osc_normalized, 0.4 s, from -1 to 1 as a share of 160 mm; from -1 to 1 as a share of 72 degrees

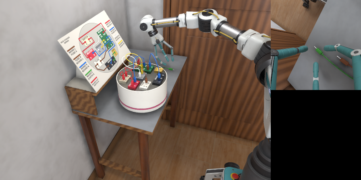R 581 -525 811, -49 5 -87, 86 -10 -49, 48, tips 0 -30 200, 27 15 200, -26 15 200. Base. Camera 339 714 1553, 29 -73 -61, -94 -32 -7

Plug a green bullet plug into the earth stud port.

[-0.017, -0.002, -0.036, 0.002, -0.001, 0.004, 0.45, 0.000, 0.000, 0.000, 0.000, 0.000, 0.000, 0.000, 0.000, 0.000, 0.000, 0.000, 0.000]
